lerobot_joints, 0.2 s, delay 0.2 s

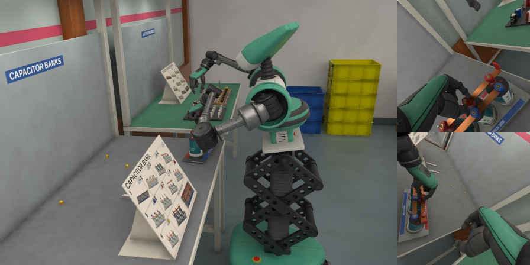R joints 60 81 -26 118 100 -77 -4, 448 -278 282, 2 1 -100, 76 64 2, 17, tips 15 25 124, 15 69 126, 6 44 74, -10 40 66, -21 39 59. L joints 73 19 -69 122 39 -99 65, 411 -67 157, -1 -1 -100, -94 34 0, 1, tips 7 -34 125, 26 -57 126, 7 -44 70, -9 -41 62, -22 -40 56. Torso joints 213. Base. Camera 84 1673 784, 17 -92 -36, -98 -17 -3
{"right_j1.pos": 60.1, "right_j2.pos": 81.2, "right_j3.pos": -25.8, "right_j4.pos": 118.5, "right_j5.pos": 100.3, "right_j6.pos": -76.8, "right_j7.pos": -4.2, "right_grip.pos": 17, "right_thumb_x.pos": 15.0, "right_thumb_y.pos": 24.7, "right_thumb_z.pos": 124.4, "right_index_x.pos": 15.3, "right_index_y.pos": 68.9, "right_index_z.pos": 125.7, "right_middle_x.pos": 6.4, "right_middle_y.pos": 43.9, "right_middle_z.pos": 73.8, "right_ring_x.pos": -10.0, "right_ring_y.pos": 40.0, "right_ring_z.pos": 65.9, "right_little_x.pos": -21.1, "right_little_y.pos": 39.4, "right_little_z.pos": 59.2, "left_j1.pos": 73.4, "left_j2.pos": 19.4, "left_j3.pos": -68.6, "left_j4.pos": 122.0, "left_j5.pos": 38.8, "left_j6.pos": -98.8, "left_j7.pos": 65.1, "left_grip.pos": 1, "left_thumb_x.pos": 6.9, "left_thumb_y.pos": -34.4, "left_thumb_z.pos": 125.0, "left_index_x.pos": 26.2, "left_index_y.pos": -57.0, "left_index_z.pos": 125.8, "left_middle_x.pos": 6.9, "left_middle_y.pos": -44.3, "left_middle_z.pos": 70.1, "left_ring_x.pos": -9.5, "left_ring_y.pos": -40.9, "left_ring_z.pos": 61.7, "left_little_x.pos": -21.8, "left_little_y.pos": -39.9, "left_little_z.pos": 55.9, "t1.pos": 213.3, "forward.pos": 0.0, "left.pos": 0.0, "turn_left.pos": 0.0}

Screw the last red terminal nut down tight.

{"right_j1.pos": 60.1, "right_j2.pos": 81.3, "right_j3.pos": -25.8, "right_j4.pos": 118.5, "right_j5.pos": 100.4, "right_j6.pos": -76.8, "right_j7.pos": -4.2, "right_grip.pos": 18, "right_thumb_x.pos": 15.3, "right_thumb_y.pos": 24.3, "right_thumb_z.pos": 124.4, "right_index_x.pos": 15.1, "right_index_y.pos": 68.4, "right_index_z.pos": 125.8, "right_middle_x.pos": 6.1, "right_middle_y.pos": 44.1, "right_middle_z.pos": 73.7, "right_ring_x.pos": -10.0, "right_ring_y.pos": 39.9, "right_ring_z.pos": 65.8, "right_little_x.pos": -21.6, "right_little_y.pos": 40.2, "right_little_z.pos": 59.1, "left_j1.pos": 73.2, "left_j2.pos": 19.6, "left_j3.pos": -68.7, "left_j4.pos": 122.0, "left_j5.pos": 38.7, "left_j6.pos": -98.6, "left_j7.pos": 65.0, "left_grip.pos": 10, "left_thumb_x.pos": 4.4, "left_thumb_y.pos": -28.8, "left_thumb_z.pos": 124.0, "left_index_x.pos": 25.6, "left_index_y.pos": -64.7, "left_index_z.pos": 125.5, "left_middle_x.pos": 6.9, "left_middle_y.pos": -44.3, "left_middle_z.pos": 69.8, "left_ring_x.pos": -9.5, "left_ring_y.pos": -40.9, "left_ring_z.pos": 61.1, "left_little_x.pos": -21.6, "left_little_y.pos": -39.9, "left_little_z.pos": 56.0, "t1.pos": 213.2, "forward.pos": 0.1, "left.pos": -0.1, "turn_left.pos": 0.0}
